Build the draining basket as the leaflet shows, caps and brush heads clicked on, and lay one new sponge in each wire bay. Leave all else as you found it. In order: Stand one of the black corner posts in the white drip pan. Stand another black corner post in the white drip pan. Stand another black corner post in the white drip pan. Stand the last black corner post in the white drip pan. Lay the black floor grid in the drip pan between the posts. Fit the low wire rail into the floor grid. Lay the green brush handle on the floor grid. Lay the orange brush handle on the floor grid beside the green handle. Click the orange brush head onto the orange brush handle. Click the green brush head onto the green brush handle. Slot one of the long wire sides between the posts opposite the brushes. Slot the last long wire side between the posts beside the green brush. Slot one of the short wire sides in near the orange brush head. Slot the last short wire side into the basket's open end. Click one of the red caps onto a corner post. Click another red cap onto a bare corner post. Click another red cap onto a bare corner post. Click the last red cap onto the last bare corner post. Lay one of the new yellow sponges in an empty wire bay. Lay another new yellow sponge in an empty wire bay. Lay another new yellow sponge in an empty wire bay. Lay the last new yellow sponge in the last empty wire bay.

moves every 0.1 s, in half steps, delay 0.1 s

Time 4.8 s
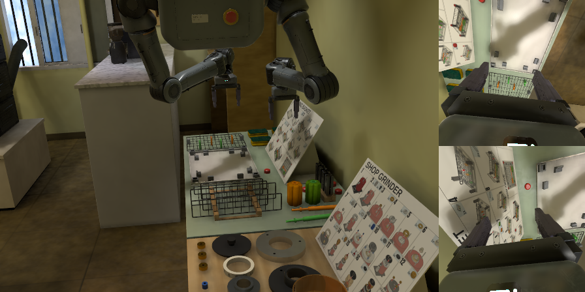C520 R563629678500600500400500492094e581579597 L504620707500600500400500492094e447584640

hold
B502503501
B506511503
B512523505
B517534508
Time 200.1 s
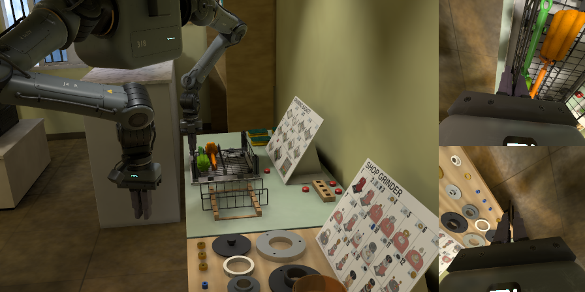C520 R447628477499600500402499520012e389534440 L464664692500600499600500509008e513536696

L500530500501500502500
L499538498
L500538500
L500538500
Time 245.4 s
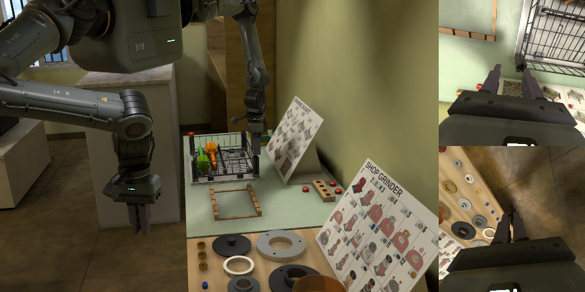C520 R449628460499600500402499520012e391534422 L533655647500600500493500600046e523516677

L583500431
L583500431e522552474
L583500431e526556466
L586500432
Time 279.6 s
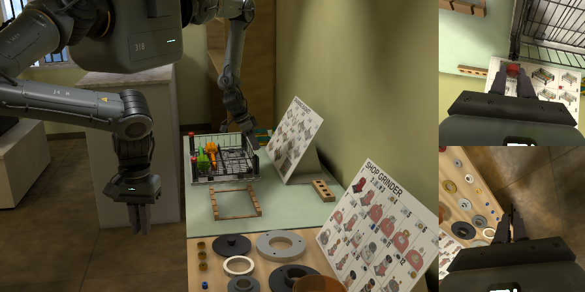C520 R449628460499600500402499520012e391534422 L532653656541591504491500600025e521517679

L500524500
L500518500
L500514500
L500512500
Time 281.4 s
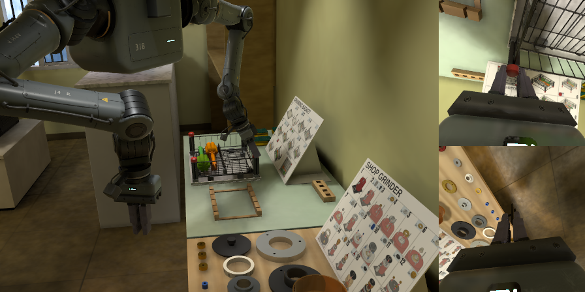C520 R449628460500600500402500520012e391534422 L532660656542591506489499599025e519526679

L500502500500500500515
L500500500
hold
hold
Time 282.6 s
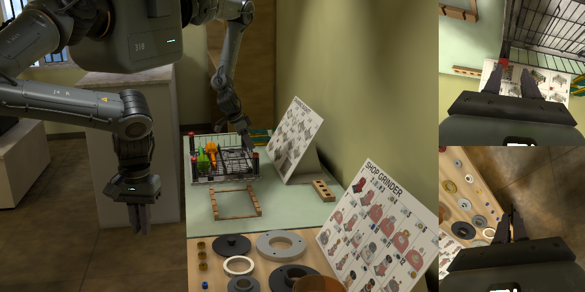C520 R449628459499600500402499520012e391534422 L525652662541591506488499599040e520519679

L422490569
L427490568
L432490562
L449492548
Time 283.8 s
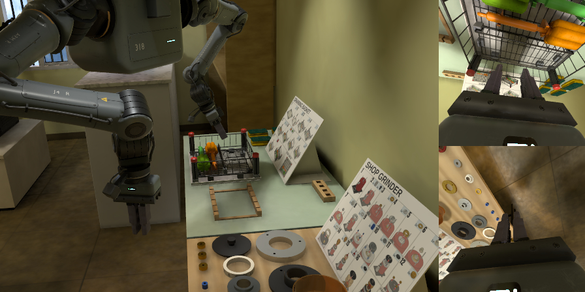C520 R449628459499600500402499520012e391534422 L499648685542591506488499599040e513524682

B501525500
B501534500
B501543501
B501551501
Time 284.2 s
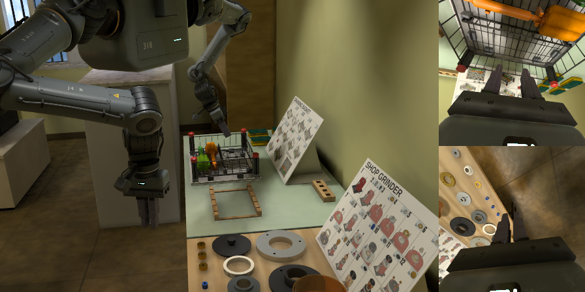C520 R455628468499600500402500520012e397534431 L505649694542591506488499599040e518524691

B501557501
B502561500
B502564500
B502566501
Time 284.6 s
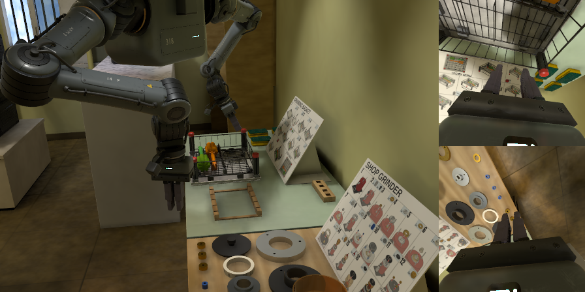C520 R470628492499600500402499520012e414534458 L520648718542591506488499599040e535524718

B501565501
B501563501
B502560500
B502555500
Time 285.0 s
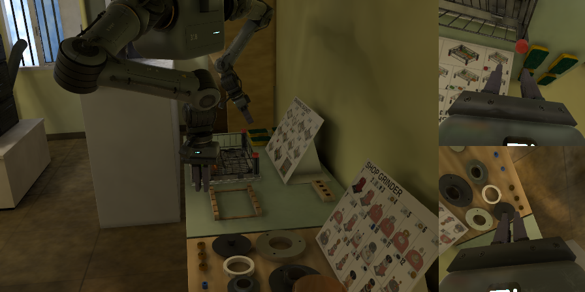C520 R484628514499600500402499520012e426534476 L534648740542591506488499599040e547524736

B501548501
B501540501
B501531500
B500522500
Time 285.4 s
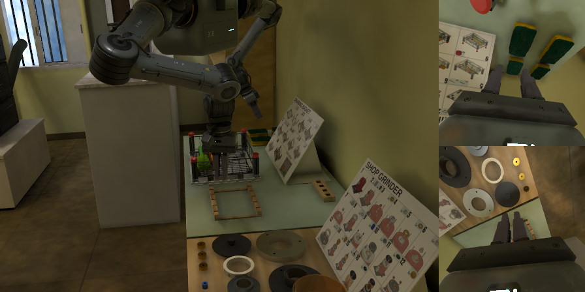C520 R496628533499600500402499520012e439534495 L545648759542591506488499599040e559524755

L497502497 B500512500
hold
hold
hold
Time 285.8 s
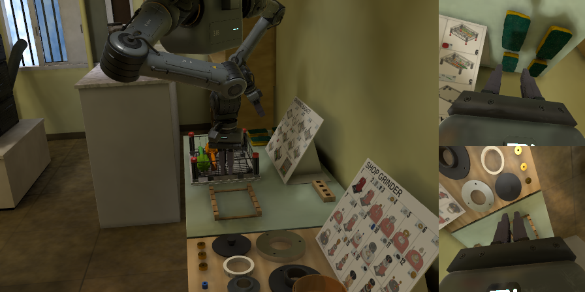C520 R500628538499600500402499520012e442534500 L549648764542591506488499599040e562524760

hold
hold
hold
L499512498499500511540
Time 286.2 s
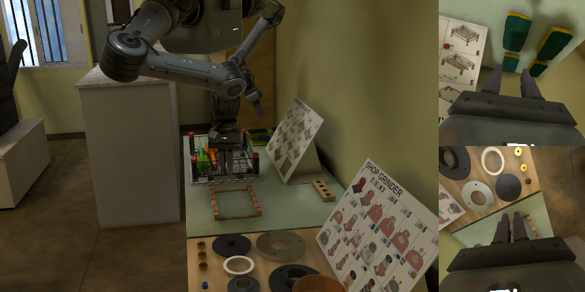C520 R500628537499600500402499520012e442534500 L548648763542591506488499599040e562525760

L497526500498502523540
L499540498495504535540
L493550498494504544540
L494548499494502544528
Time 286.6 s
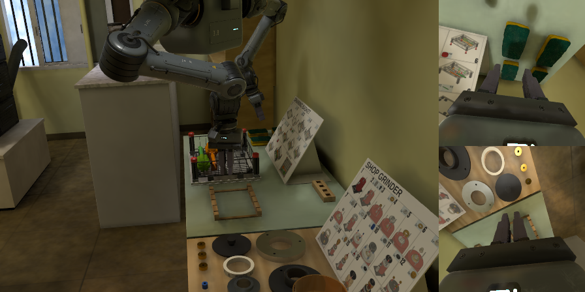C520 R500628537499600500402499520012e442534500 L548654763527596503490499599056e565521759

L493542501496502537500
L496534501498502523500
L497530500499500511500
L500526500
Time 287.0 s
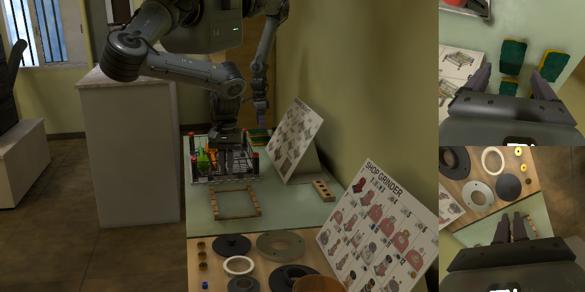C520 R500628537499600500402499520012e442534500 L547663763502600500492500600084e567521758

L502524499
L500514500
hold
hold
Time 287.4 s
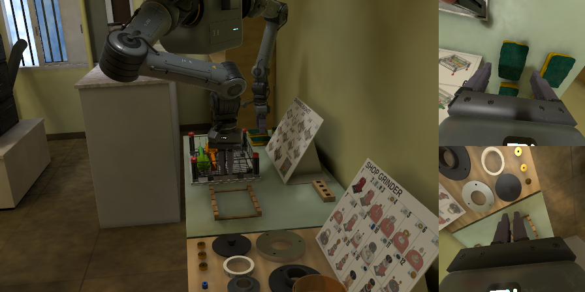C520 R500628537499600500402499520012e442534500 L547668763500600500491500600084e566525758

hold
hold
L503516500500502500500
L504534502500504500500
L502544499500504500500
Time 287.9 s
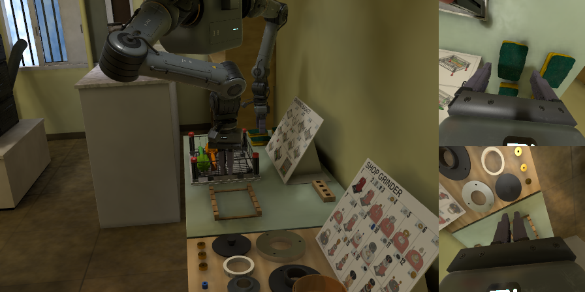C520 R500628537499600500402499520012e442534500 L547670763500600500492500600084e565527758

L502546499
L502538499
L500526500
L500514500
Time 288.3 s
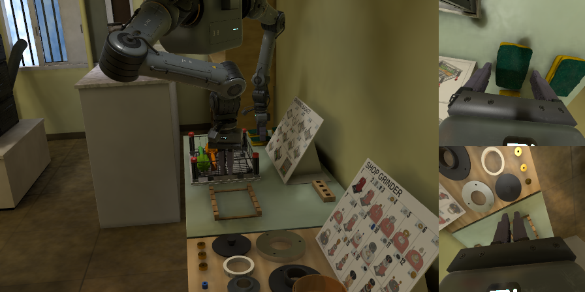C520 R500628537499600500402499520012e442534500 L547679763500600500494500600084e562535757

hold
hold
L500498500500500500462
hold
hold
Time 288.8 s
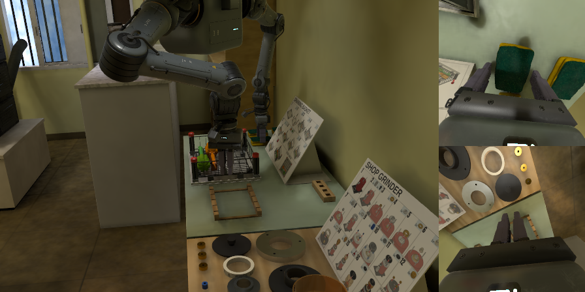C520 R500628537499600500402499520012e442534500 L547681763500600500494500600084e561537757

hold
hold
hold
L500502500
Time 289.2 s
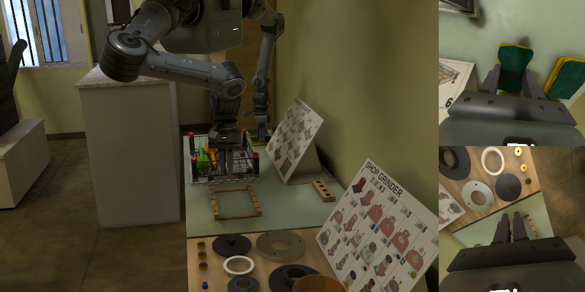C520 R500628537499600500402499520012e442534500 L547680763500600500494500600047e561537757

hold
hold
L500484500
L500462500
L501438502
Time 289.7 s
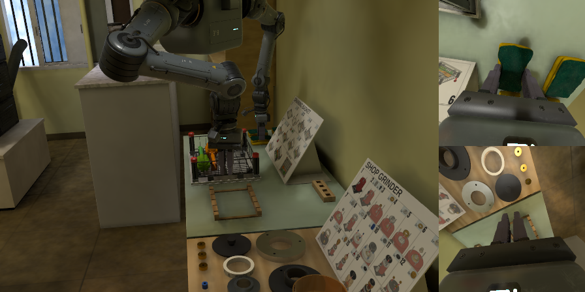C520 R499628537499600500402499520012e442534500 L547678763500600500494500600047e562535757

L501420502
L500406500
L496398495
L488400476500500500500
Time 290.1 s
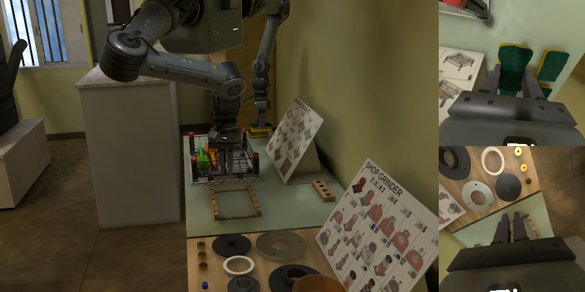C520 R500628537499600500402499520012e442534500 L547659763500600500494500600047e568520758

L479414453
L466446427
L455474408
L450492399
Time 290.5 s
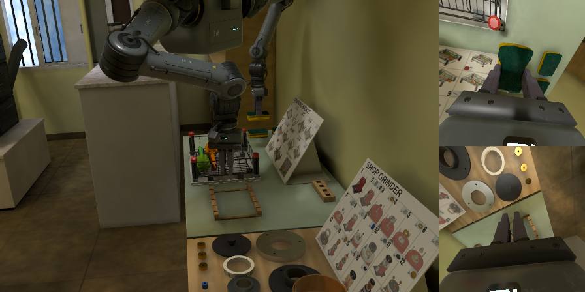C520 R500628537499600500402499520012e442534500 L542643751500600501494499600047e573504755

L451500400500498500500
L451502400
L451500400
L451500400
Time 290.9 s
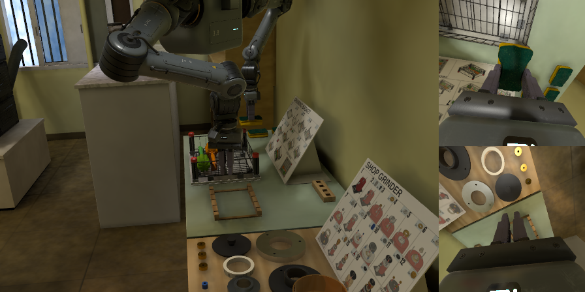C520 R500628537499600500402499520012e442534500 L529643726500600501493499600047e569515758

L453500402
L451502400
L451502400498498501500
L451500400
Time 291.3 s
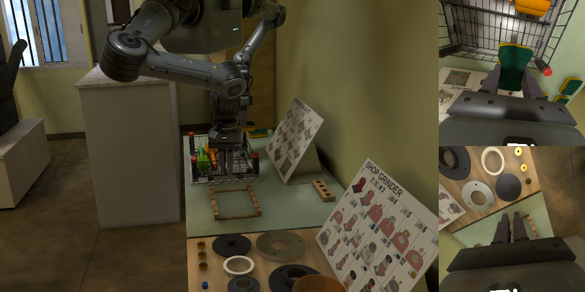C520 R500628537499600500402499520012e442534500 L519643704500600500492500600047e561533759

L454500400e427620477
L457502403e414632459
L462508407e399632443
L481528417e413598445
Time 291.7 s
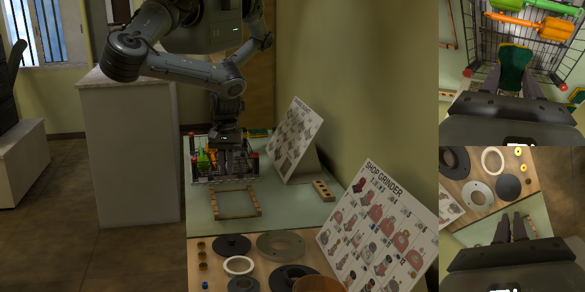C520 R500628537499600500402499520012e442535500 L510643684499600500492500600047e548554754

L504554427e450556461
L527564444e472520484
L532560466e468498503
L521546485500498500500
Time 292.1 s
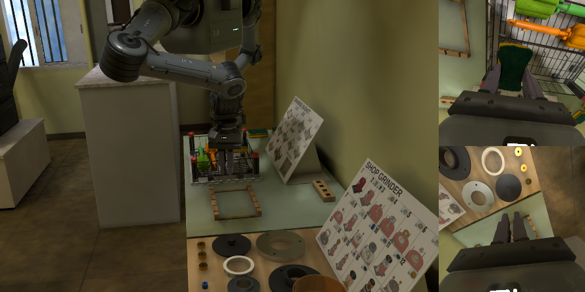C520 R500628537499600500402500520012e442535500 L512654669500600501492499600047e535569746

L509534495
L504528499
L503524500
L501516502
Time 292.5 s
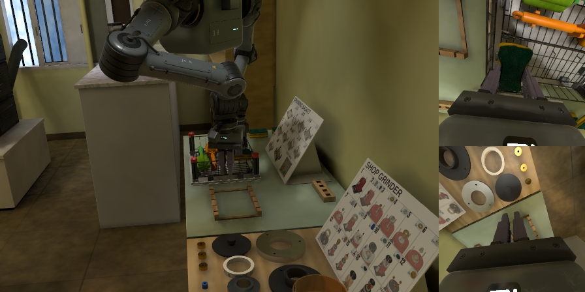C520 R500628537499600500402499520012e442534500 L514662668499600501491499600047e528568746

hold
hold
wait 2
L500512497
L500524497
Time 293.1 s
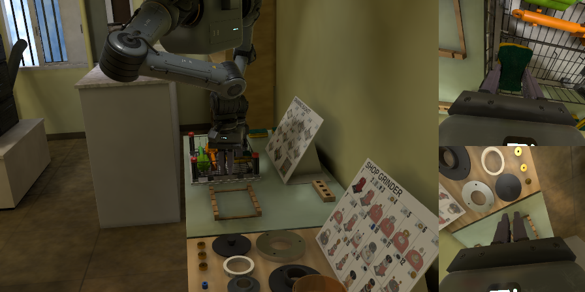C520 R500628537499600500402499520012e442534500 L514663668499600500491500600047e527568746

L499528496500502500500
L502528499
L500526500
L498524501
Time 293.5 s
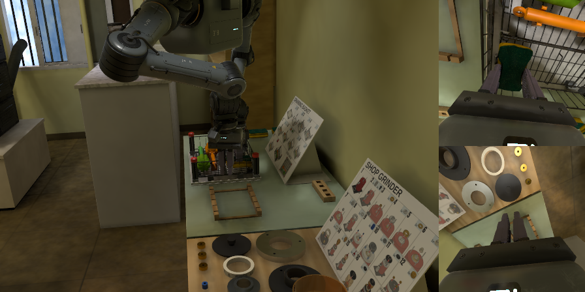C520 R500628537499600500402499520012e442534500 L514669667500600501492499600047e524570744

L500522503
L500518503
hold
L501502502
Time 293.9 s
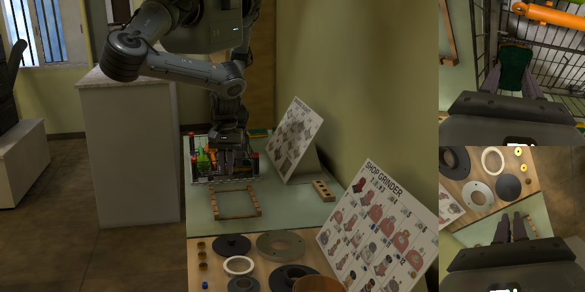C520 R500628537499600500402499520012e442534500 L513674668500600500492500600047e522571743

hold
hold
L500500500500500500529
hold
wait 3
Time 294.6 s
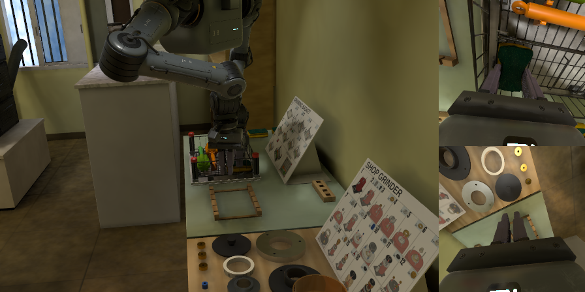C520 R500628537499600500402499520012e442534500 L514674668500600500492500600048e522571743

hold
L500500500
hold
L500498500
L500484500
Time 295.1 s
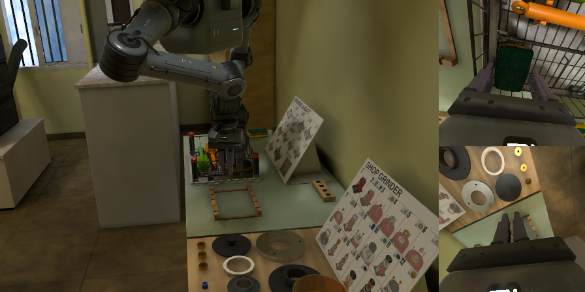C520 R500628537499600500402499520012e442534500 L514674668500600500492500600076e522571743

L500468500500500500508
L500458500
L500452500e527490511
L500450500
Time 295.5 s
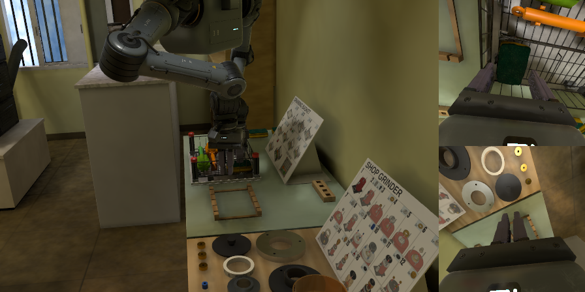C520 R499628537499600500402499520012e442534500 L513665668499600500492500600076e526569746

L503448503
L501444517
L506446539
L514468571
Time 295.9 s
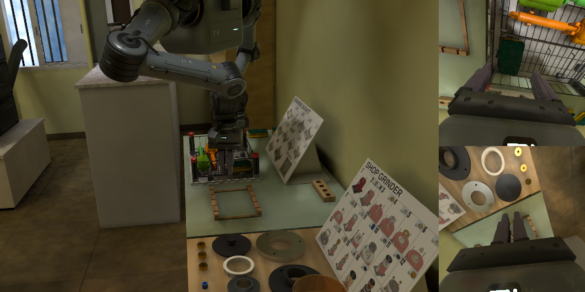C520 R500628537499600500402499520012e442534500 L514654671499600500492500600084e531566748

L518490597e544404557
L518498610e565400545
L521500607499498498500e569408531
L520502606
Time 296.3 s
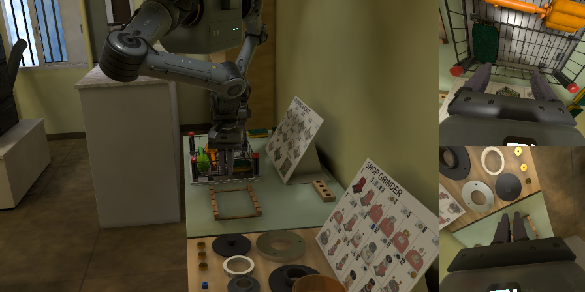C520 R500628537500600500402500520012e442534500 L518652692500600500492500600084e542548759

L518500607
L518500607
L518500607
L518500607
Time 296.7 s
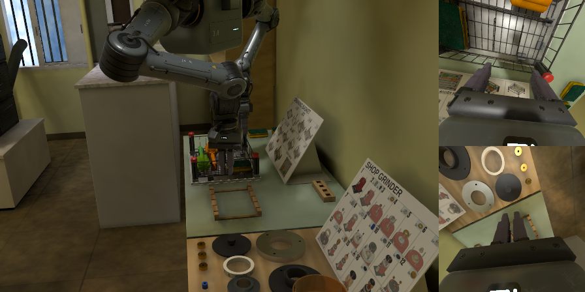C520 R500628537500600500402500520012e442534500 L522652716500600500491500600084e556530762

L521500607
L521500607
L524500605
L539500598
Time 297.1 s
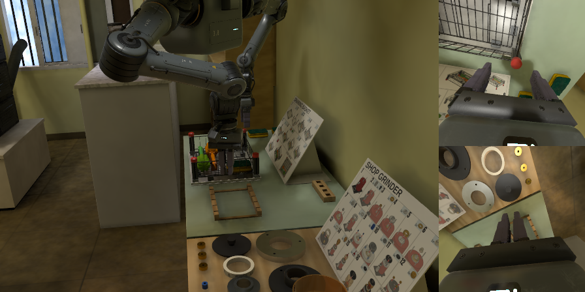C520 R500628537499600500402499520012e442534500 L526652740500600500491500600084e565520759

L558500587500498500500
L579500567
L595500549
L602500535
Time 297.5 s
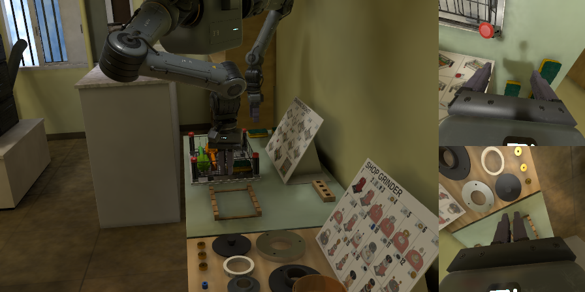C520 R500628537499600500402499520012e442534500 L541652757500600500490500600084e571514756

L598500528
L589500523
L578500519
L572500518
